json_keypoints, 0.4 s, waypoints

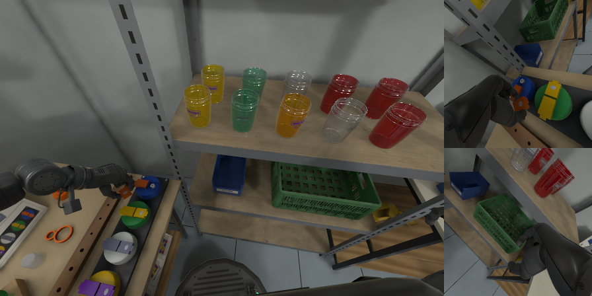R 137 -522 984, 0 -1 -100, 100 0 0, 24, tips 15 19 124, 15 74 126, 6 43 74, -10 40 66, -22 39 60. L 376 279 881, -1 1 -100, -62 79 1, 12, tips 15 -29 124, 15 -67 125, 6 -45 62, -10 -43 56, -22 -42 51. Base. Camera 71 -8 1427, 64 -7 -76, -11 -99 0
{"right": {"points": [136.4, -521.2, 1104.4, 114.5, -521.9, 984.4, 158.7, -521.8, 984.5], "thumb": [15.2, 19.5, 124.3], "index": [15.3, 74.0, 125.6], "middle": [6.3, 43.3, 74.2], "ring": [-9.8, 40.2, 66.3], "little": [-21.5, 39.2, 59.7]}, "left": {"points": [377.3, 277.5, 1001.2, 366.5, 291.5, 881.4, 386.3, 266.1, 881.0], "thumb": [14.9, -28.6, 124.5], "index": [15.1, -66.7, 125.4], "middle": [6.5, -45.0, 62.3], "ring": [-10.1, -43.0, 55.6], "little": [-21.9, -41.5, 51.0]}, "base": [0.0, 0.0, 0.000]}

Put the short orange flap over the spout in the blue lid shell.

{"right": {"points": [136.4, -521.4, 1104.4, 114.4, -522.0, 984.3, 158.8, -522.0, 984.4], "thumb": [15.1, 20.2, 124.3], "index": [15.7, 74.4, 126.4], "middle": [6.0, 43.4, 74.8], "ring": [-9.9, 40.3, 66.9], "little": [-20.5, 39.0, 59.4]}, "left": {"points": [413.4, 244.2, 1002.2, 403.6, 248.6, 882.2, 422.5, 240.9, 882.2], "thumb": [16.1, -43.4, 120.5], "index": [17.1, -52.9, 121.6], "middle": [6.5, -45.0, 62.2], "ring": [-10.2, -43.3, 55.3], "little": [-21.3, -40.8, 51.1]}, "base": [-0.1, 0.0, 0.000]}
